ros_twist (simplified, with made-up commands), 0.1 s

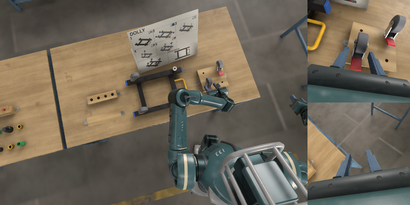R 393 -421 1060, 64 -25 -73, -36 -93 0, 38. L 496 -1 924, 69 18 -70, 27 -96 1, 50. Base. Camera 196 344 1990, 17 0 -98, 2 -100 0

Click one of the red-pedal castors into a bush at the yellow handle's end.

right_twist: {linear: {x: 0.000, y: 0.000, z: 0.000}, angular: {x: 0.00, y: 0.00, z: 0.00}}
right_gripper: {position: 0.038}
left_twist: {linear: {x: 0.032, y: 0.009, z: -0.038}, angular: {x: 0.00, y: 0.00, z: 0.00}}
left_gripper: {position: 0.050}
cmd_vel: {linear: {x: 0.000, y: 0.000}, angular: {z: 0.00}}
